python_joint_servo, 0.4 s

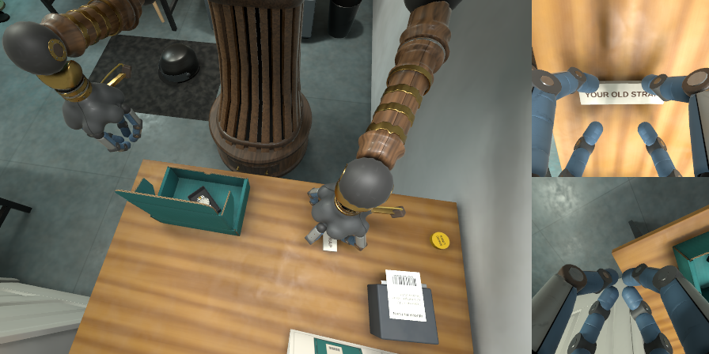R joints 11 9 -15 106 3 -113 -15, 587 -220 938, 1 0 -100, 94 34 1, 15, tips 0 -17 179, 17 0 179, 0 17 179, -17 0 179. L joints 51 41 -77 73 40 -85 -114, 703 350 849, 0 0 -100, 66 75 0, 78, tips 0 49 179, 49 0 179, 0 -48 179, -49 0 179. Torso joints 552. Base. Camera 881 234 1531, -38 -10 -92, -17 98 -4
right.servo_j([0.198, 0.152, -0.264, 1.842, 0.045, -1.978, -0.260])
right.gripper.move(0.015)
right.move_thumb(0.000, -0.017, 0.179)
right.move_index(0.017, 0.000, 0.179)
right.move_middle(0.000, 0.017, 0.179)
right.move_ring(-0.017, 0.000, 0.179)
left.servo_j([0.888, 0.723, -1.344, 1.268, 0.704, -1.489, -1.983])
left.gripper.move(0.078)
left.move_thumb(0.000, 0.049, 0.179)
left.move_index(0.049, 0.000, 0.179)
left.move_middle(0.000, -0.048, 0.179)
left.move_ring(-0.049, 0.000, 0.179)
torso.move(0.552)
base.move(0.000, 0.000, 0.000)

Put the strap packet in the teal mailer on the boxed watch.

right.move_thumb(0.000, -0.018, 0.179)
left.servo_j([0.868, 0.706, -1.344, 1.201, 0.690, -1.425, -2.002])
left.move_middle(0.000, -0.049, 0.179)
